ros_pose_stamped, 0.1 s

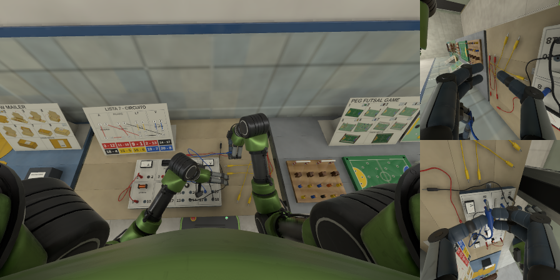R 383 -93 228, -32 18 -93, -95 -14 29, 6, tips 0 -12 129, 12 11 130, -12 12 130. L 267 -56 195, -7 -83 -56, 12 55 -83, 23, tips 0 21 145, 12 -20 147, -12 -19 147. Base. Head 0 62. Camera 95 0 905, 47 0 -88, 0 -100 0
right_pose: {position: {x: 0.3833, y: -0.0935, z: 0.2278}, orientation: {x: 0.733, y: -0.655, z: -0.182, w: 0.039}}
right_gripper: {position: 0.0061}
right_thumb: {thumb_x: 0.0000, thumb_y: -0.0122, thumb_z: 0.1291}
right_index: {index_x: 0.0115, index_y: 0.0105, index_z: 0.1296}
right_middle: {middle_x: -0.0115, middle_y: 0.0116, middle_z: 0.1303}
left_pose: {position: {x: 0.2667, y: -0.0562, z: 0.1945}, orientation: {x: -0.068, y: -0.880, z: 0.471, w: 0.003}}
left_gripper: {position: 0.0232}
left_thumb: {thumb_x: 0.0000, thumb_y: 0.0208, thumb_z: 0.1453}
left_index: {index_x: 0.0115, index_y: -0.0197, index_z: 0.1466}
left_middle: {middle_x: -0.0115, middle_y: -0.0194, middle_z: 0.1466}
base: {forward: 0.0000, left: 0.0000, turn_left: 0.000}
head: {pan: 0.000, tilt: 1.082}

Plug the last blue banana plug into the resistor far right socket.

right_pose: {position: {x: 0.3830, y: -0.0937, z: 0.2280}, orientation: {x: 0.732, y: -0.655, z: -0.184, w: 0.039}}
right_gripper: {position: 0.0000}
right_thumb: {thumb_x: 0.0000, thumb_y: -0.0079, thumb_z: 0.1266}
right_index: {index_x: 0.0115, index_y: 0.0057, index_z: 0.1272}
right_middle: {middle_x: -0.0115, middle_y: 0.0076, middle_z: 0.1283}
left_pose: {position: {x: 0.3029, y: -0.0573, z: 0.2126}, orientation: {x: 0.131, y: -0.840, z: 0.526, w: 0.033}}
left_gripper: {position: 0.0230}
left_index: {index_x: 0.0115, index_y: -0.0198, index_z: 0.1466}
left_middle: {middle_x: -0.0115, middle_y: -0.0195, middle_z: 0.1466}
